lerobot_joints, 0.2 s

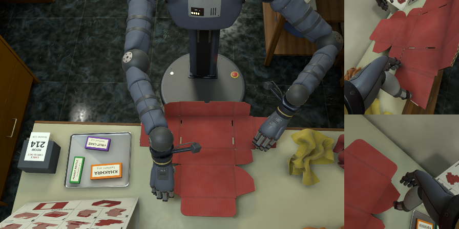R joints 83 3 -62 32 51 -72 25, 761 -94 119, -13 0 -99, 99 3 -13, 60, tips 15 10 124, 21 84 125, 4 84 125, -12 85 122, -27 87 109. L joints 34 53 -35 106 65 -65 -6, 533 245 16, 1 0 -100, -77 64 -1, 85, tips 14 4 124, 21 -97 126, 4 -96 124, -12 -97 122, -28 -96 106. Torso joints 614. Base. Camera 1015 6 1218, -42 -9 -90, -7 100 -7
{"right_j1.pos": 83.5, "right_j2.pos": 3.1, "right_j3.pos": -61.8, "right_j4.pos": 32.2, "right_j5.pos": 50.6, "right_j6.pos": -71.8, "right_j7.pos": 24.8, "right_grip.pos": 62, "right_thumb_x.pos": 15.2, "right_thumb_y.pos": 9.7, "right_thumb_z.pos": 124.1, "right_index_x.pos": 21.1, "right_index_y.pos": 84.0, "right_index_z.pos": 125.2, "right_middle_x.pos": 4.0, "right_middle_y.pos": 84.4, "right_middle_z.pos": 125.0, "right_ring_x.pos": -12.4, "right_ring_y.pos": 85.1, "right_ring_z.pos": 121.7, "right_little_x.pos": -27.3, "right_little_y.pos": 86.9, "right_little_z.pos": 109.2, "left_j1.pos": 34.2, "left_j2.pos": 52.9, "left_j3.pos": -35.1, "left_j4.pos": 105.8, "left_j5.pos": 65.4, "left_j6.pos": -65.0, "left_j7.pos": -6.3, "left_grip.pos": 89, "left_thumb_x.pos": 14.3, "left_thumb_y.pos": 3.9, "left_thumb_z.pos": 124.1, "left_index_x.pos": 21.3, "left_index_y.pos": -96.6, "left_index_z.pos": 125.6, "left_middle_x.pos": 4.0, "left_middle_y.pos": -95.7, "left_middle_z.pos": 124.3, "left_ring_x.pos": -12.5, "left_ring_y.pos": -96.9, "left_ring_z.pos": 121.6, "left_little_x.pos": -27.7, "left_little_y.pos": -96.3, "left_little_z.pos": 106.4, "t1.pos": 614.4, "forward.pos": 0.0, "left.pos": 0.0, "turn_left.pos": 0.0}

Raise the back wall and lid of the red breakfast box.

{"right_j1.pos": 83.1, "right_j2.pos": 0.5, "right_j3.pos": -61.5, "right_j4.pos": 26.4, "right_j5.pos": 50.6, "right_j6.pos": -68.4, "right_j7.pos": 22.1, "right_grip.pos": 62, "right_thumb_x.pos": 15.1, "right_thumb_y.pos": 8.9, "right_thumb_z.pos": 123.8, "right_index_x.pos": 21.1, "right_index_y.pos": 84.0, "right_index_z.pos": 125.3, "right_middle_x.pos": 4.1, "right_middle_y.pos": 84.4, "right_middle_z.pos": 125.3, "right_ring_x.pos": -12.4, "right_ring_y.pos": 84.5, "right_ring_z.pos": 121.7, "right_little_x.pos": -27.2, "right_little_y.pos": 87.3, "right_little_z.pos": 109.4, "left_j1.pos": 33.6, "left_j2.pos": 52.5, "left_j3.pos": -35.8, "left_j4.pos": 104.5, "left_j5.pos": 65.4, "left_j6.pos": -64.7, "left_j7.pos": -7.1, "left_grip.pos": 89, "left_thumb_x.pos": 16.2, "left_thumb_y.pos": 2.9, "left_thumb_z.pos": 125.1, "left_index_x.pos": 20.7, "left_index_y.pos": -96.0, "left_index_z.pos": 125.9, "left_middle_x.pos": 4.0, "left_middle_y.pos": -98.7, "left_middle_z.pos": 126.3, "left_ring_x.pos": -12.4, "left_ring_y.pos": -97.1, "left_ring_z.pos": 121.6, "left_little_x.pos": -27.6, "left_little_y.pos": -98.2, "left_little_z.pos": 105.4, "t1.pos": 613.6, "forward.pos": 0.0, "left.pos": 0.0, "turn_left.pos": 0.0}
